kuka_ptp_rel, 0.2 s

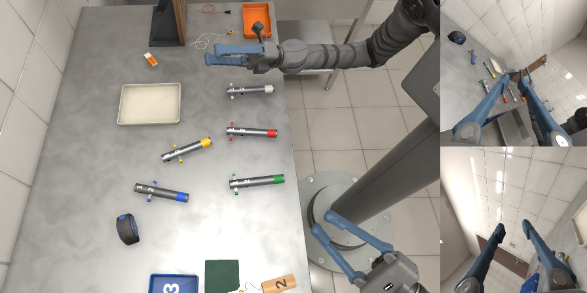R joints -22 17 20 130 -68 -2 -23, 484 -414 223, 92 -9 37, 29 -47 -83, 42. L joints 4 14 0 124 -111 75 -27, 468 59 204, 36 -93 5, -69 -22 69, 22. Camera 694 93 801, -17 -42 -89, -91 42 -2

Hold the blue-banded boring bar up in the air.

R: PTP_REL {A1 5.82, A2 6.18, A3 -9.29, A4 -0.31, A5 18.48, A6 -14.56, A7 -4.18}
L: PTP_REL {A1 2.07, A2 -1.76, A3 -0.98, A4 -3.60, A5 -0.17, A6 -0.29, A7 2.14}
